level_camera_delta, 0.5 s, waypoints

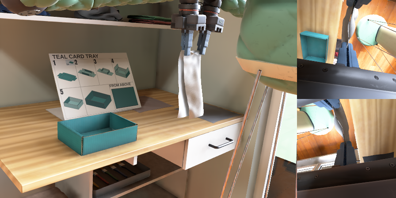R 195 81 1051, -11 99 -10, -67 0 74, 3. L 132 82 985, 4 100 4, 67 0 -74, 2. Base. Camera 1221, 2 25 97, 100 -7 0

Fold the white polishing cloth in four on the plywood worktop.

R499500501500501500497 L499500501500500500498 B500500500
